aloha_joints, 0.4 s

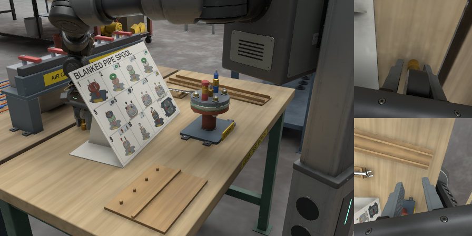R joints 132 47 -124 126 -73 21 33, 426 -330 318, 0 0 -100, -75 -66 0, 32. L joints 85 28 -124 64 -55 10 60, 601 345 19, 0 0 -100, 94 33 0, 35. Torso joints 813. Base. Camera -416 785 541, 69 -59 -42, -65 -76 0
[1.479, 0.495, -2.159, 1.125, -0.958, 0.182, 1.054, 0.32, 2.304, 0.825, -2.158, 2.206, -1.275, 0.373, 0.573, 0.29, 0.813, 0.000, 0.000, 0.000]

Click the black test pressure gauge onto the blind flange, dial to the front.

[1.480, 0.498, -2.159, 1.130, -0.958, 0.179, 1.055, 0.03, 2.304, 0.825, -2.158, 2.206, -1.275, 0.373, 0.572, 0.29, 0.813, 0.000, 0.000, 0.000]
